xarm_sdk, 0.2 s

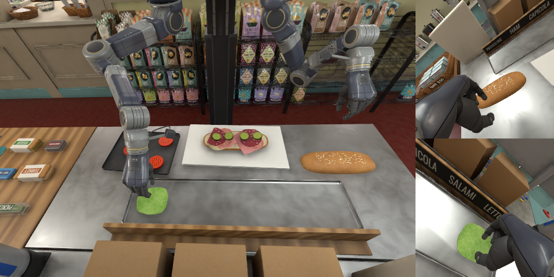R 651 -228 54, 0 0 -100, 100 0 0, 17, tips 15 23 124, 16 67 125, 6 44 74, -9 41 66, -21 39 60. L 402 425 156, 0 0 -100, -100 -9 0, 18, tips 15 -24 124, 15 -69 125, 6 -43 74, -10 -40 66, -21 -39 60. Base. Camera 941 6 617, -67 -7 -74, -5 100 -5
right.set_servo_cartesian([651.3, -227.7, 53.8, -179.9, 0.1, 90.0])
right.set_gripper_position(149)
right.move_thumb(15.3, 23.4, 124.4)
right.move_index(15.7, 66.9, 125.1)
right.move_middle(6.2, 43.6, 74.0)
right.move_ring(-9.5, 40.6, 66.0)
right.move_little(-21.0, 39.3, 59.6)
left.set_servo_cartesian([402.4, 425.4, 155.9, 179.9, -0.3, -85.0])
left.set_gripper_position(155)
left.move_thumb(14.8, -23.8, 124.0)
left.move_index(15.2, -69.4, 125.1)
left.move_middle(6.2, -43.3, 74.0)
left.move_ring(-9.8, -40.5, 65.7)
left.move_little(-21.4, -38.8, 59.5)
base.move(0.0, 0.0, 0.0)

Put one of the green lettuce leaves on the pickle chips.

right.set_servo_cartesian([651.3, -227.6, 53.9, -179.9, 0.0, 89.9])
right.set_gripper_position(104)
right.move_thumb(15.3, 27.4, 124.3)
right.move_index(15.7, 62.9, 125.1)
right.move_ring(-9.5, 40.6, 65.5)
right.move_little(-20.8, 39.3, 59.7)
left.set_servo_cartesian([402.5, 425.5, 155.9, 179.9, -0.3, -85.0])
left.set_gripper_position(150)
left.move_thumb(14.8, -23.9, 124.0)
left.move_index(14.7, -69.7, 125.0)
left.move_middle(6.1, -43.5, 74.3)
left.move_ring(-9.8, -40.4, 65.4)
left.move_little(-20.9, -38.9, 59.7)
base.move(0.0, -0.1, 0.0)
